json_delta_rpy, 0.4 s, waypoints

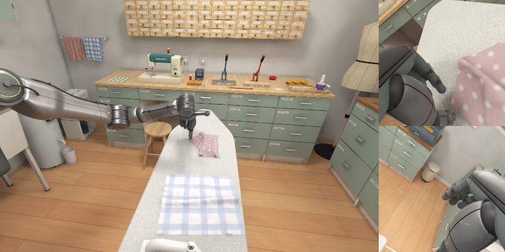R 708 45 1568, 0 0 -100, 100 0 0, 114, tips 18 -13 147, 25 124 148, 5 125 149, -15 125 145, -33 123 122. L 577 725 920, 0 0 -100, 8 -100 0, 17, tips 18 -31 148, 19 -80 150, 8 -52 89, -12 -47 79, -26 -47 71. Camera 686 -169 1469, -11 87 -48, 99 14 1

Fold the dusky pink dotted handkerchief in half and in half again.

{"right": {"position": {"x": 1.1, "y": -0.2, "z": -0.6}, "rotation": {"roll": 0.1, "pitch": 0.0, "yaw": 0.0}}, "left": {"position": {"x": 22.3, "y": -0.7, "z": -23.7}, "rotation": {"roll": 0.2, "pitch": 0.0, "yaw": 0.3}, "grip": 0.17, "thumb": {"thumb_x": 0.1, "thumb_y": 2.1, "thumb_z": 0.0}, "index": {"index_x": -0.2, "index_y": -2.2, "index_z": 0.0}, "middle": {"middle_x": -0.1, "middle_y": 0.1, "middle_z": 0.0}, "ring": {"ring_x": -0.1, "ring_y": 0.0, "ring_z": 0.1}, "little": {"little_x": 0.2, "little_y": 0.0, "little_z": 0.0}}}
